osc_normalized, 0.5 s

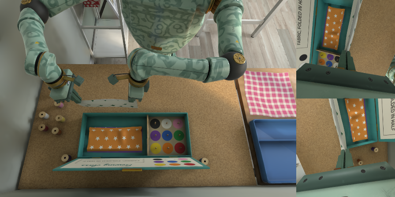R 568 -243 192, 12 23 -97, 96 23 17, 2. L 518 -38 196, 22 -17 -96, -96 -22 -18, 2. Base. Camera 757 63 842, -37 -5 -93, -21 98 3

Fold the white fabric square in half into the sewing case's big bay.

[0.462, 0.248, 0.002, 0.036, -0.189, -0.011, 0.90, 0.470, 0.247, -0.001, 0.039, -0.183, -0.009, 0.93, 0.000, 0.000, 0.000]
